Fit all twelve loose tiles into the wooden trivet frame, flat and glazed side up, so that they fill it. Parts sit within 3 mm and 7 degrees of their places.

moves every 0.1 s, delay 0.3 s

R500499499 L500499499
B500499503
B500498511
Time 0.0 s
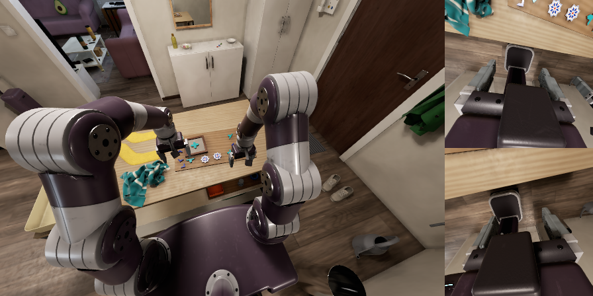C553 R526660352500600500596500530094e532543316 L453639344500600499595501530094e451540288

B501497522
B502495533
B502493543
B502491553
B503490561
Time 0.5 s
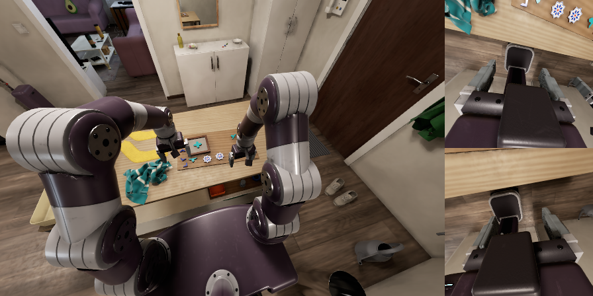C553 R526660352500600500596500529094e532543317 L453639344500600499595501530094e451540289

B504489567
B504488572
B504487576
B504487578
B504488579
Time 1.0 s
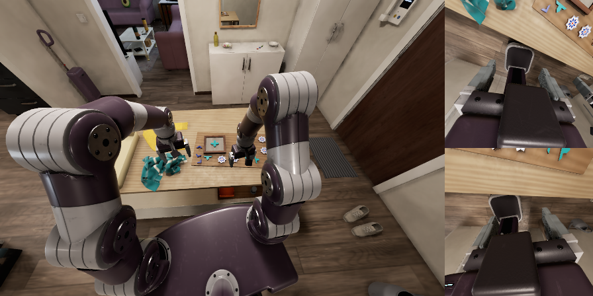C553 R526660352500600500596500530094e532543317 L453639344500600499595501530094e451540288

B504488577
B504488574
B503488570
B503489564
B503491556
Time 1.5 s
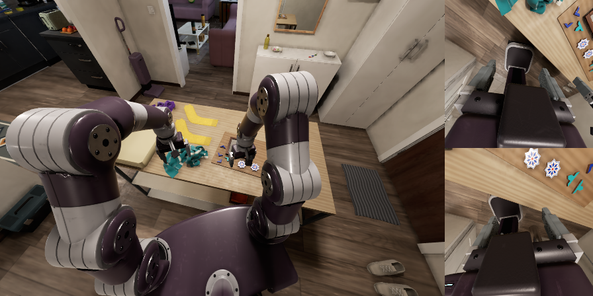C553 R526660352500600500596500530094e532543316 L453639344500600499595500530094e451540288

B502493547
B502494537
B501495527
B501497516
hold
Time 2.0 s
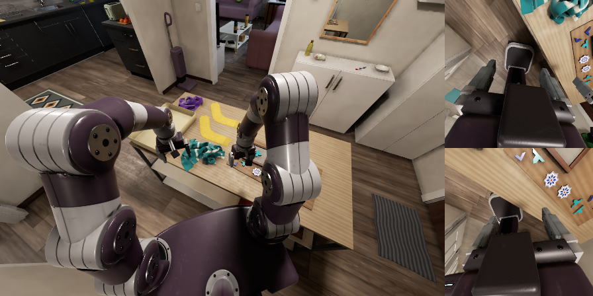C553 R526660352500600500596500530094e532543316 L453639344500600499595501530094e451540288

hold
hold
R510505498500500500484
R522512498
R537520499
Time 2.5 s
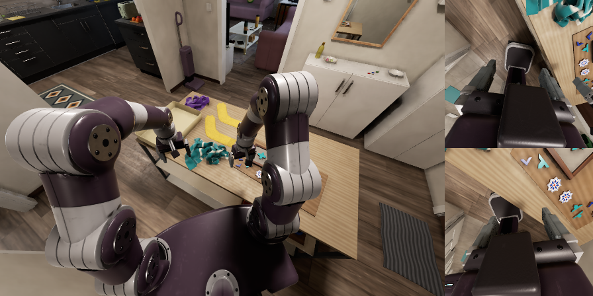C553 R526660352500600500596500529094e532543316 L453639344500600499595501530094e451540288

R548526500
R554530499
R555530498
R554531498
R553533498501499499500
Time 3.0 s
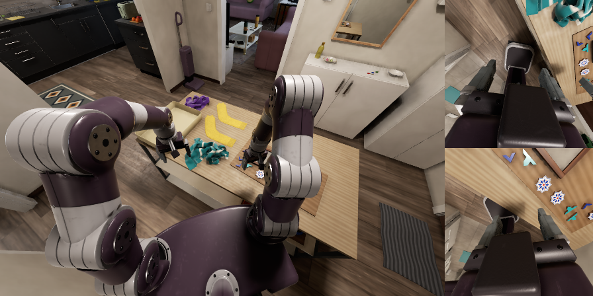C553 R544670352499600500596501530078e540547323 L453639344500600499595501530094e451540288

R551536498
R547539498
R539542499
R530542498
R518534498
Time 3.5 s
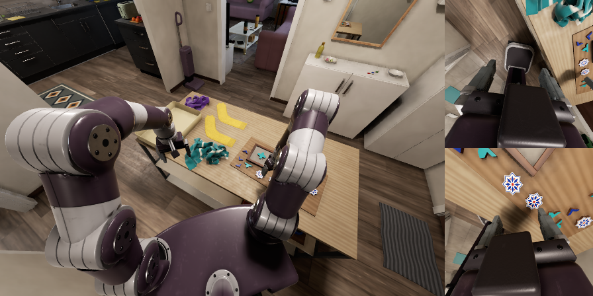C553 R574691351498600500595502530078e567567335 L453639344500600499595501530094e450540288

R507523499
R502511499
hold
hold
hold
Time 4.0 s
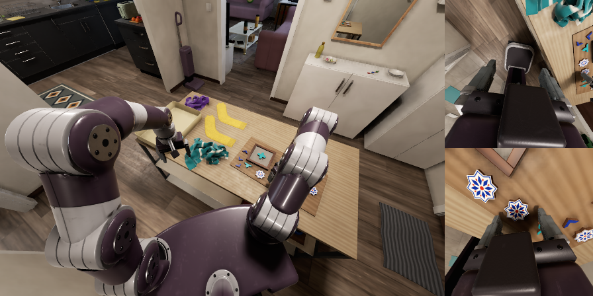C553 R583707351499600500595501530078e576582339 L452639344500600499595501530094e450540288

hold
hold
R499498499
hold
R499498499
hold
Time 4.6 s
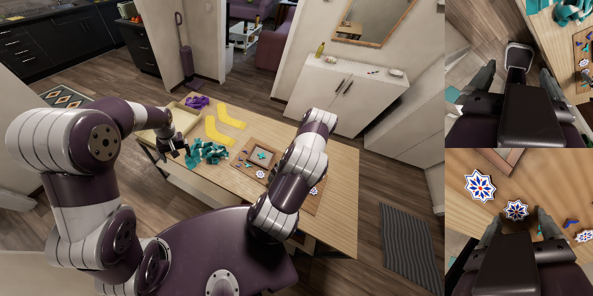C553 R583707351500600500595500530078e576582339 L453639344500600499595501530094e450540288

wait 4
R496505499500500500493
R494510499500500499491
R496511499
R498510499500500500496
R499508499
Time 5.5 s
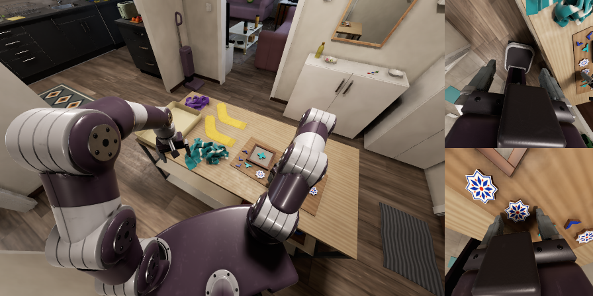C553 R582709351500600500595500530069e575583339 L453639344500600499595501530094e450540288

R500505499
R500502499
R499500499500500500487
hold
hold
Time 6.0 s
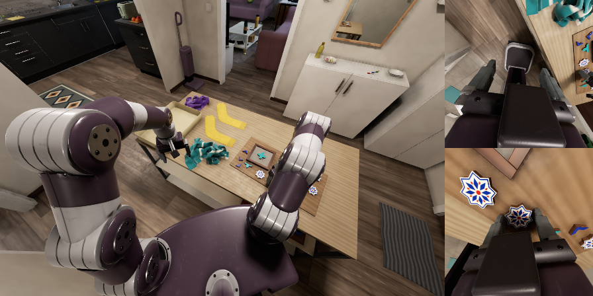C553 R582714351500600500595500530065e575588341 L453639344500600499595501530094e450540288

hold
R500497499
R499487500500501500500
R498478504500503500500
R493477522500510500500
R488482540500516500500
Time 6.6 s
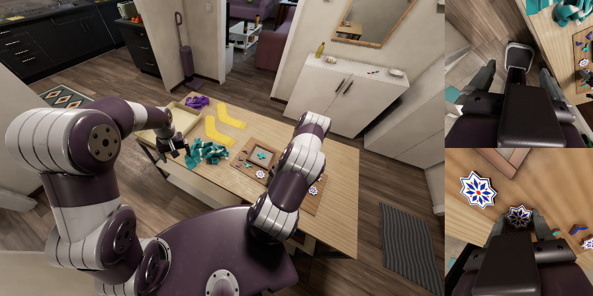C553 R581712351500600500595500530056e575586340 L453639344500600499595501530094e450540288

R485491551500519500500
R484497553500519500500
R486500546501517500500
R489501536501514500500
R492503524501510500500
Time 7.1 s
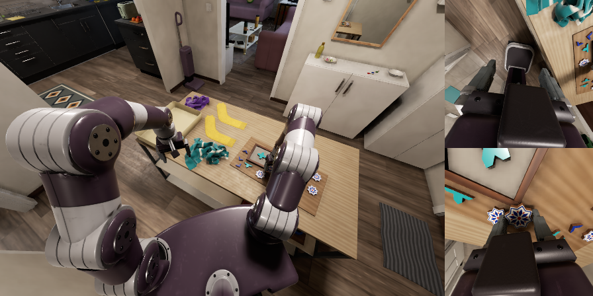C553 R577705370501600499600500505056e567582345 L453639344500600499595501530094e450540288

R495504514501506500500
R497502505
R499500501
hold
hold
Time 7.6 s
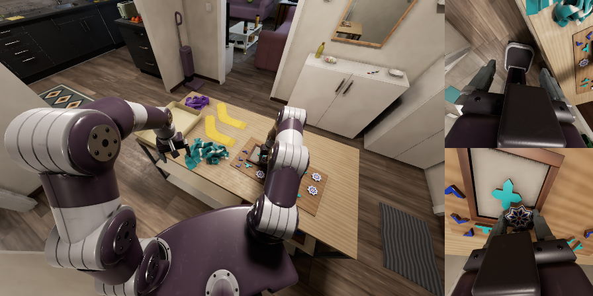C553 R572706385500600499599499485056e561589351 L453639344500600499595501530094e450540288

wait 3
R500499499
R501500499
R501500499
R500501499
R500502499
R500503499
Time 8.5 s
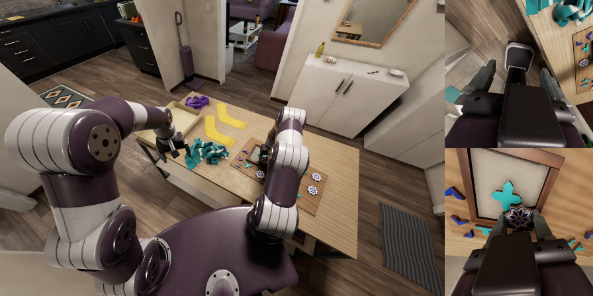C553 R572707385500600499599500486056e561590351 L453639344500600499595501530094e450540288

R499503499
R499503499
hold
hold
R500499499
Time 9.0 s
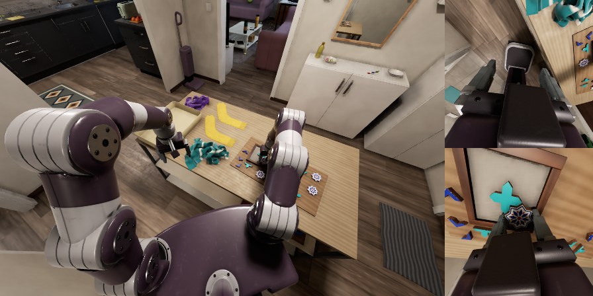C553 R572709385500600500599500486056e561592351 L453639344500600499595501530094e450540288

hold
hold
R499498499500500500514
R499498499500500500509
hold
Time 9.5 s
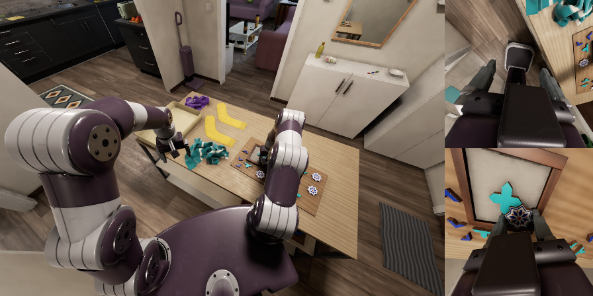C553 R573710385500600500599500486056e562592351 L453639344500600499595501530094e450540288

hold
R499496497501501500500
R497490493
R492488481500503500513
R485492465500506500500
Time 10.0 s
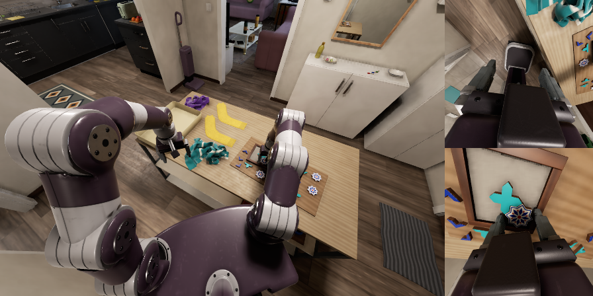C553 R572709384500600500599500485065e562591351 L453639344500600499595501530094e450540288

R482497457500507500500
R482501457500507500500
R486505466499506501500
R492508479499504501500
R496507490
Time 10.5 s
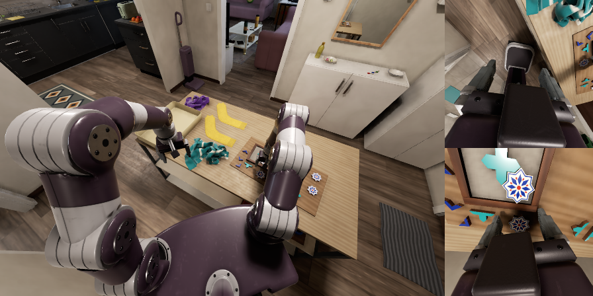C553 R565706368501600501597500475078e559583347 L453639344500600499595501530094e451540288

R498503496500501500500
hold
hold
hold
hold
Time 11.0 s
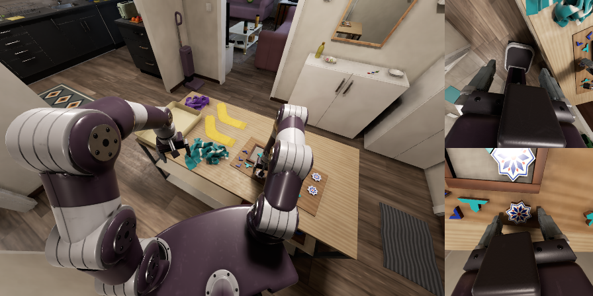C553 R563709362500600500596500471078e559584347 L453639344500600499595501530094e450540288

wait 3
R499505499500500500491
R499511499500500500487
R500510499
R500506499
hold
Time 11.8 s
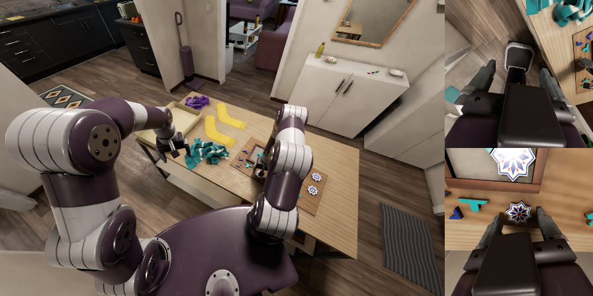C553 R563711362500600500596500471065e559587348 L453639344500600499595501530094e451540288

R499499499500500499487
hold
hold
hold
R500497499
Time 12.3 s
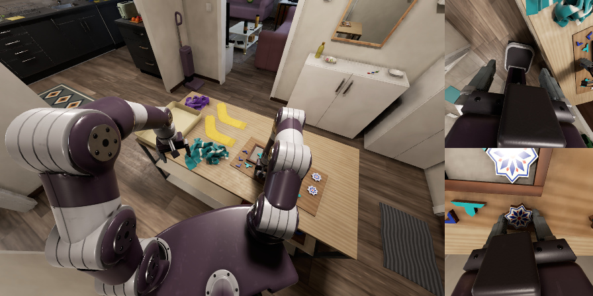C553 R563714362500600500596500471056e559588348 L453639344500600499595501530094e450540288

R500489499
R500481503
R501478520500498500500
R503480538500496501500
R504487551500495501500
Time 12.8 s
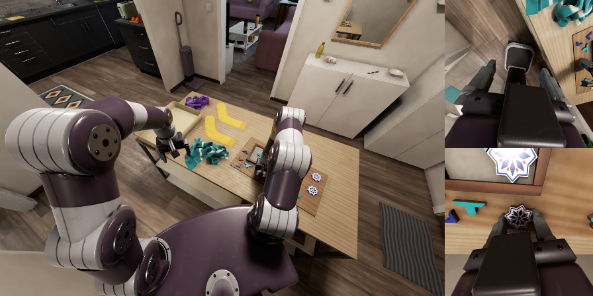C553 R563712362501600500596499471056e559587348 L453639344500600499595501530094e450540288

R505496555500495500500
R505499555501495500500
R505499552502496500500
R504500544502496500500
R503502534501497499500
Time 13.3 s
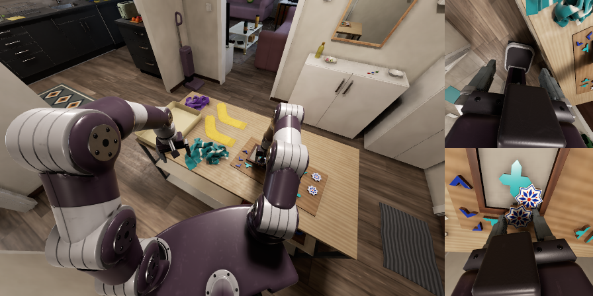C553 R565704386500600499598500479056e557589352 L453639344500600499595501530094e450540288

R502503522501498499500
R501504512
R500502505501499500500
hold
R499499499
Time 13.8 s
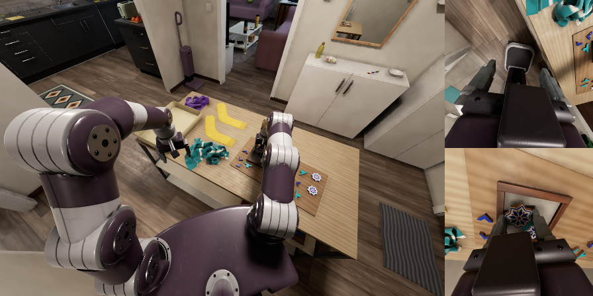C553 R567706405500600499599500484056e556601356 L453639344500600499595501530094e450540288

hold
hold
hold
hold
hold
hold
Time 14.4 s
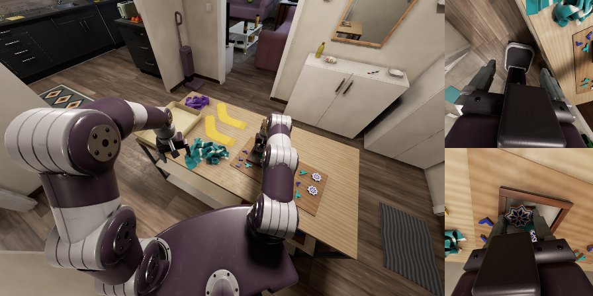C553 R567706406500600500599500485056e556602356 L453639344500600499595501530094e450540288

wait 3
R499500499
R499501499
R499502498
R500502499
R500502499
R500502499
R499503498
R499502499
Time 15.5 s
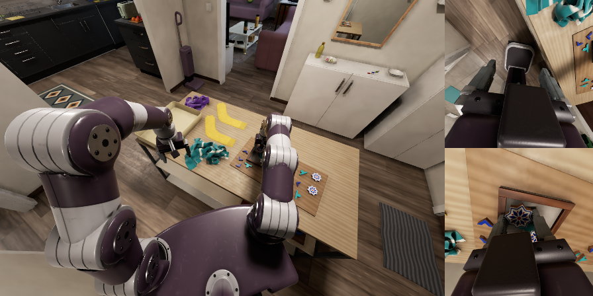C553 R567708406500600500599500485056e556604356 L453639344500600499595501530094e450540288

hold
hold
hold
hold
hold
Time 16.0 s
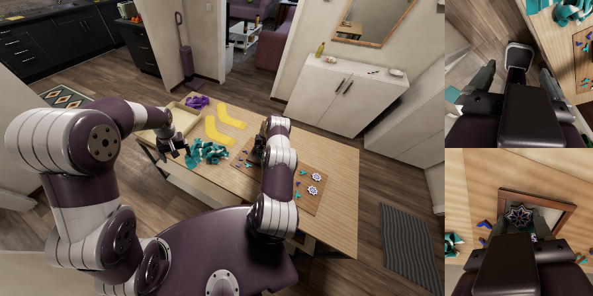C553 R567709406500600500599500485056e556605356 L453639344500600499595501530094e450540288

R499498498
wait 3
R500499499500500500514
R500499499500500500509
hold
hold
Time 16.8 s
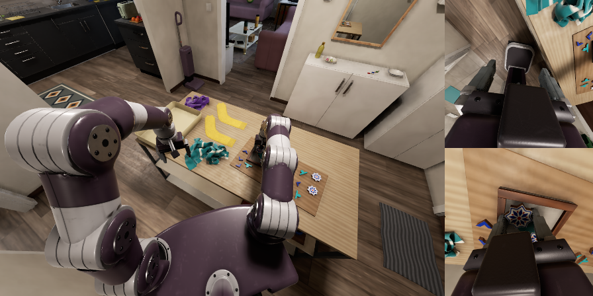C553 R567709406500600500599500485071e556605356 L453639344500600499595501530094e450540288

R502495496
R508489493
R521487486501500500513
R537491477
R547496470
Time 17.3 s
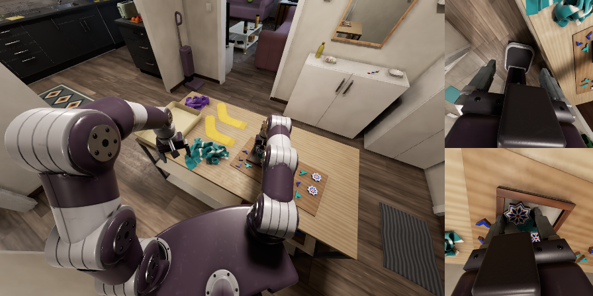C553 R569708405500600500599500485065e557602356 L453639344500600499595501530094e451540288

R551498469
R551499468499499500500
R551499468
R552499468
R552499469
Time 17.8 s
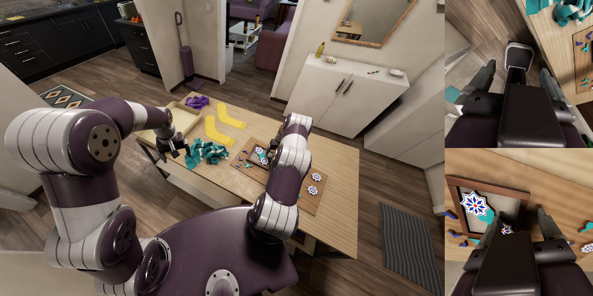C553 R593706390499600501599501486078e573596349 L453639344500600499595501530094e450540288

R551499469500499499500
R551499468
R552499468
R552499468
R550500469
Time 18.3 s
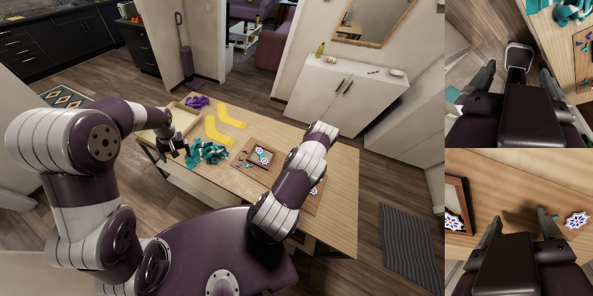C553 R621706374499600500599501487078e590598338 L452639344500600499595501530094e450540288

R547502472
R537505477500499499500
R523508485
R512507492
R504503497
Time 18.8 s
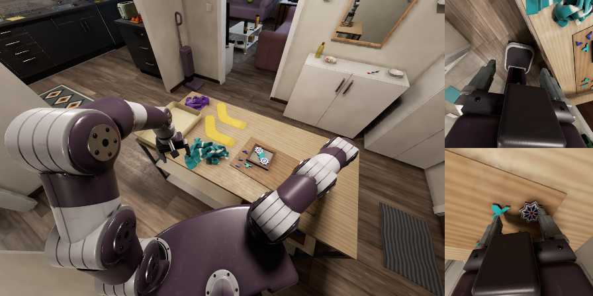C553 R647707359499600500599501487078e603607326 L452639344500600499595501530094e450540288

R500500499
hold
hold
hold
hold
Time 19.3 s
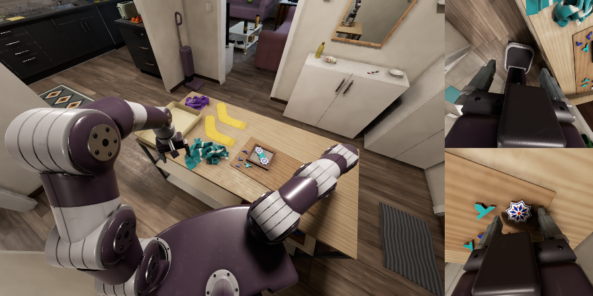C553 R650709357500600500599500487078e604611325 L452639344500600499595501530094e450540288

R499499500
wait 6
R500504499500501500491
R500509499500501500487
R500508500500501500500
R499505500
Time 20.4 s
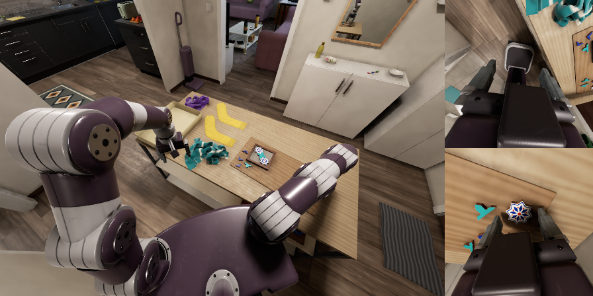C553 R650709357500600500599500487078e604611325 L452639344500600499595501530094e450540288

R499502499
R499500498500500500487
hold
hold
hold
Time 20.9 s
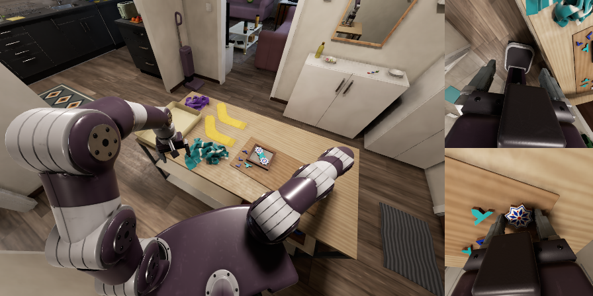C553 R650714357500600500599500486057e604616325 L452639344500600499595501530094e450540288

R499496500
R498486500
R494477502
R476477512
R457482523500500500500
R447490529
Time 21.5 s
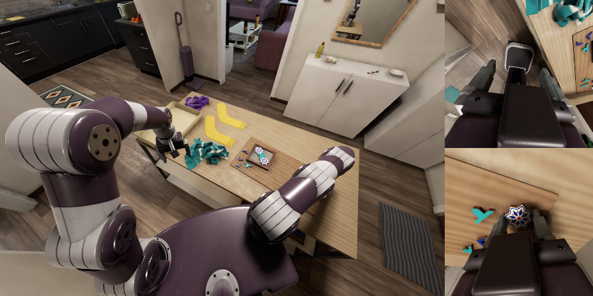C553 R650711357500600500599500486056e603613325 L452639344500600499595501530094e450540288

R444496531
R444499531
R444499531
R444499531
R444499531
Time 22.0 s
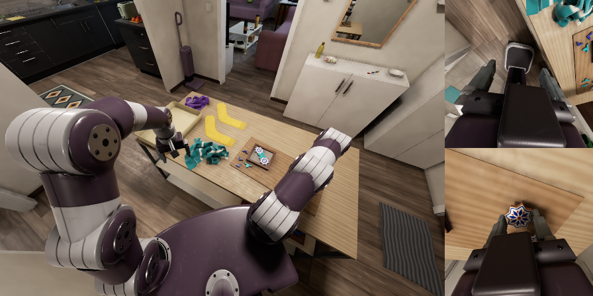C553 R629704370501600500599499486056e593598335 L452639344500600499595501530094e450540288

R444499531500501501500
R446499530
R453500526
R462502521
R474503514501500500500
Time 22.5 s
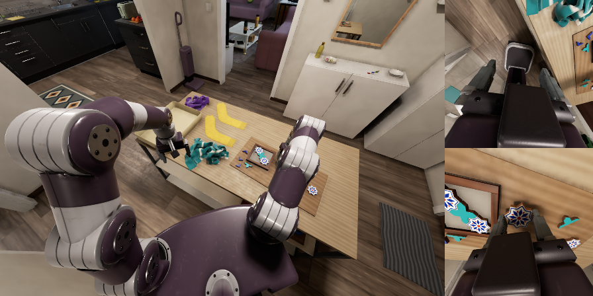C553 R596704389500600499599500485056e572596349 L453639344499600499595501530094e450540288

R485504508
R493503503
R497500500
hold
hold
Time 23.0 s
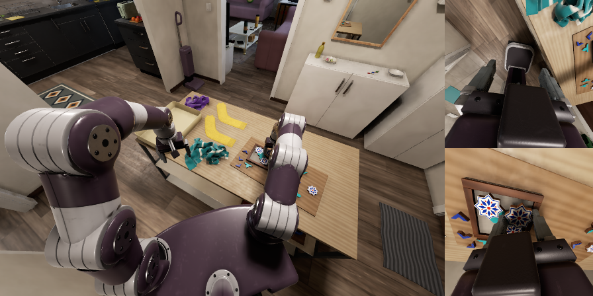C553 R581706398500600500599500485056e565599352 L453639344500600499595501530094e451540288

hold
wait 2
R500499499
R500500499
R500501499
R500502499
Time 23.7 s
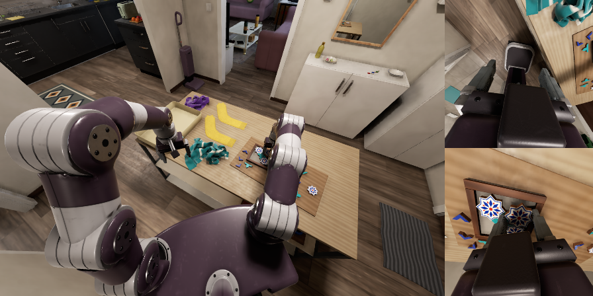C553 R580706398500600500599500485056e564599352 L453639344500600499595501530094e450540288

R499502499
R499503499
R499503499
R500502499
R500501499
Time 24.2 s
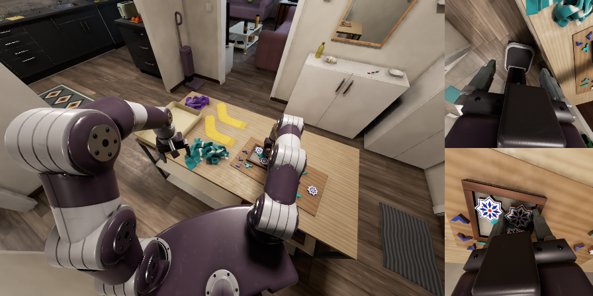C553 R581708398500600500599500485056e564601353 L453639344500600499595501530094e450540288

hold
R499499499
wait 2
R499498499500500500514
R499498499500500500509
hold
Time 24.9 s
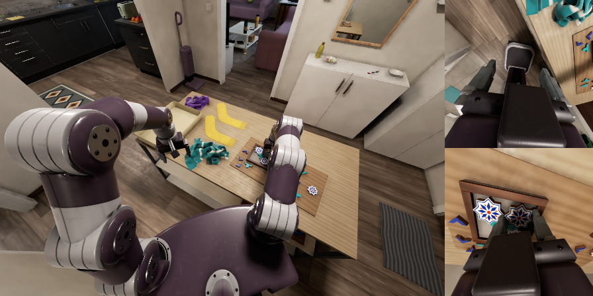C553 R581710398500600500599500485056e565602353 L453639344500600499595501530094e450540288

R500499499
R503496496
R507489491500498500500
R516487480500496500513
R529492466500495500500
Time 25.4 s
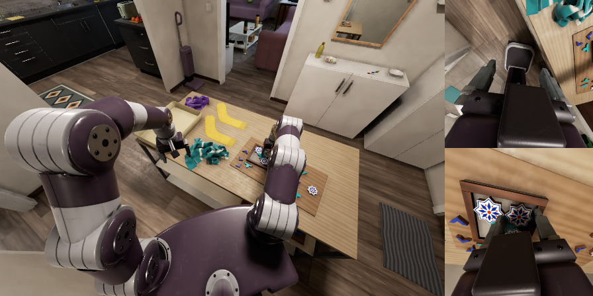C553 R581709398500600500599500485065e565601353 L453639344500600499595501530094e450540288

R537496457500493500500
R540498454500492500500
R540499454500493500500e532489481 Le500501501
R540499454499493500500
R540499454499492499500
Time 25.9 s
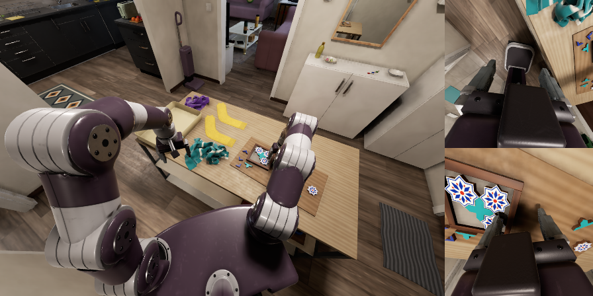C553 R595706383500600501600500495078e577592344 L453639344500600499595501530094e450540288

R540498454500492499500
R540499453500493500500
R541499454499493500500
R539500455499493499500
R537502458500493499500
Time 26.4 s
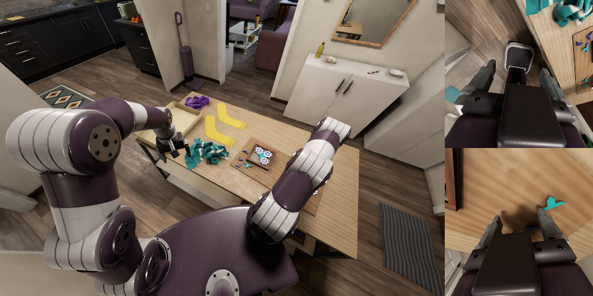C553 R617706358499600501600500509078e593589330 L452639344500600499595501530094e450541288

R529505466500494499500
R519508478499496499500
R510507489499498499500
hold
hold
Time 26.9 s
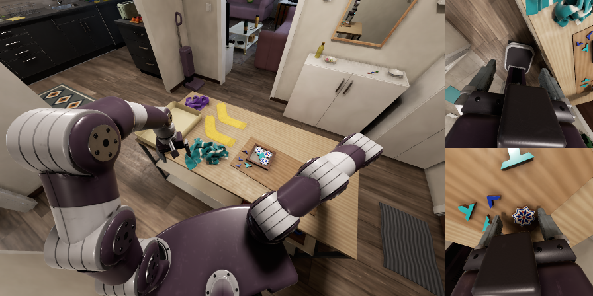C553 R634707339499600501598501520078e603591319 L452639344500600499595501530094e450541288

hold
hold
hold
hold
hold
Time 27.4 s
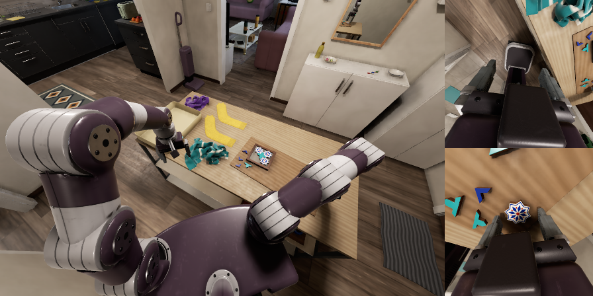C553 R637709336500600500598500522078e605593317 L452639344500600499595501530094e450541288

R498505499500500500491
R497510498500500500487
R498510499
R499506499
R500502499
R499500499500500500487
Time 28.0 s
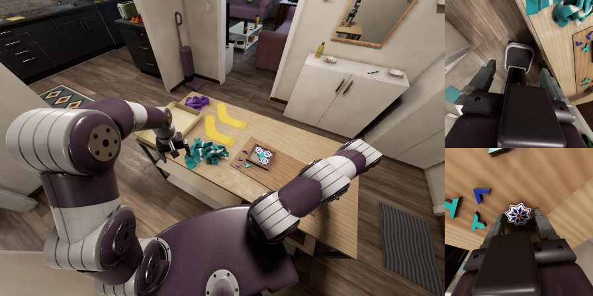C553 R636713336500600500598500522065e605596318 L452639344500600499595501530094e450541288

hold
hold
hold
R499497499
R498486500500499500500
R494476504
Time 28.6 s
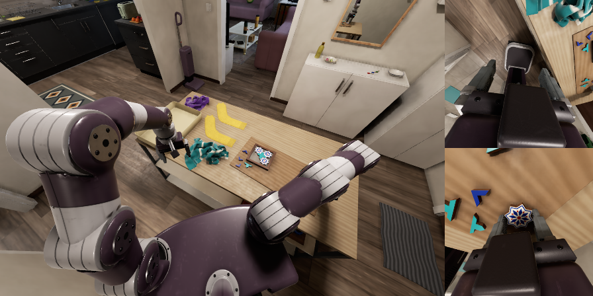C553 R636714336500600500598500522056e605597318 L452639344500600499595501530094e450541288

R477476516500496500500
R459483528500493500500
R450491535500492500500
R448497537500492501500
R448499538501493501500
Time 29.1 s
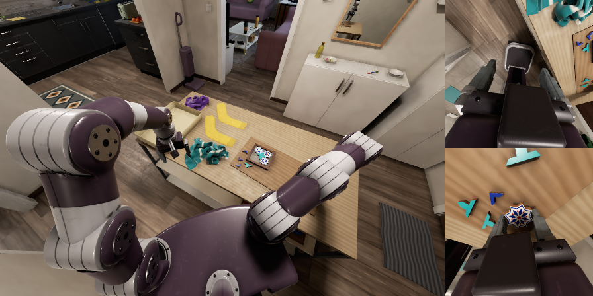C553 R627705343501600500596499528056e598587323 L452639344499600499595501530094e450541289

R447500537501493501500
R447499537501492501500
R447499537501492501500
R447499538500492501500
R448499537500492501500
